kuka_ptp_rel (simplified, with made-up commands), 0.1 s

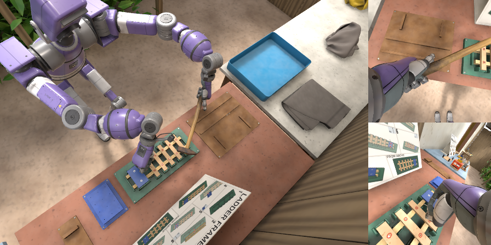R joints 118 2 -64 45 27 -112 111, 700 -120 872, 14 1 -99, 15 -99 1, 0, tips 17 40 106, 19 51 108, 6 44 68, -10 42 60. L joints 131 42 -94 52 109 -85 44, 629 259 876, -44 -55 -70, -72 -25 65, 0, tips 65 -97 78, 22 -39 63, 6 -41 52, -12 -40 47. Torso joints 273. Base. Camera 902 -226 1770, -23 37 -90, 75 65 8

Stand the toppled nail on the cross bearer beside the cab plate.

R: PTP_REL {A1 0.23, A2 1.16, A3 -1.26, A4 2.01, A5 -0.59, A6 0.04, A7 -2.80}
L: PTP_REL {A1 -0.02, A2 -0.01, A3 0.01, A4 -0.08, A5 0.02, A6 -0.01, A7 -0.08}
